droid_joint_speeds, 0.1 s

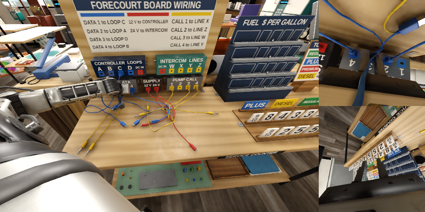R joints 104 85 -92 129 70 -70 48, 443 -331 242, 64 0 -77, 0 100 0, 27. L joints 7 74 -22 105 23 -59 75, 474 520 67, 60 45 -66, -60 80 0, 15. Torso joints 443. Base. Head 32 43. Camera 109 43 471, 62 38 -68, 52 -85 0

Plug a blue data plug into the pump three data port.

[0.00, 0.00, 0.00, 0.00, 0.00, 0.00, 0.00, 0.75, 0.03, -0.03, -0.01, -0.06, 0.00, 0.03, -0.04, 1.00, 0.000, 0.000, 0.000, 0.00, 0.00, 0.00]
